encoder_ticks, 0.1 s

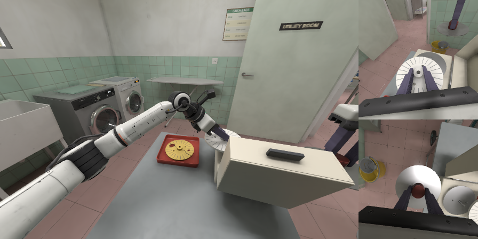R joints 108 65 -87 83 -84 109 -151, 465 -436 202, 0 0 -100, 15 99 0, 43. L joints 75 9 -59 73 -101 64 -15, 588 -139 180, 25 -72 -65, -94 -33 1, 31. Torso joints 268. Base. Camera 161 9 483, 87 9 -49, 10 -99 0
3276,2785,1053,2996,1090,3294,326,43,2905,2145,1375,2882,897,2774,1879,31,268,0,0,2048

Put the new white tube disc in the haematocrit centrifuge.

3277,2785,1053,2996,1090,3295,326,33,2921,2069,1348,2839,861,2746,1919,21,268,0,0,2048
